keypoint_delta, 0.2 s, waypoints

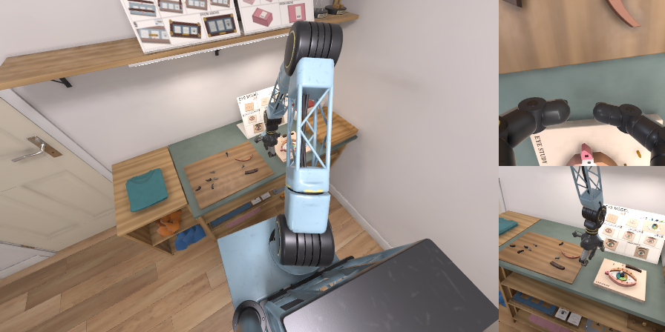R 125 838 734, 1 100 1, -32 -1 95, 23, tips 0 -24 158, 30 124 157, 0 22 160, -30 124 157. Camera 904, 0 81 59, 100 0 0

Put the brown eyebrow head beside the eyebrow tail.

R460500451499500494497501502t500499500i500499501m500500500r500500500
